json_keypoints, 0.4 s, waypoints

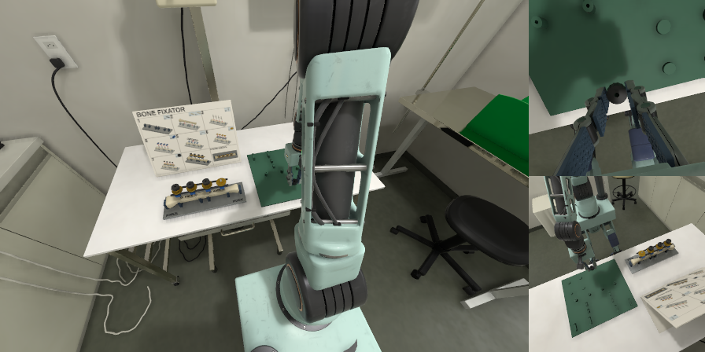R 407 -124 851, 1 -1 -100, -1 -100 1, 27. Base. Camera -5 115 1421, 62 -16 -76, -26 -97 0
{"arm": {"points": [406.0, -122.2, 971.4, 407.3, -100.2, 851.2, 406.9, -146.9, 851.7]}, "base": [0.0, 0.0, 0.000]}

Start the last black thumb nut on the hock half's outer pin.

{"arm": {"points": [432.0, 14.5, 1013.0, 432.7, 23.5, 892.9, 432.5, 3.1, 893.1]}}
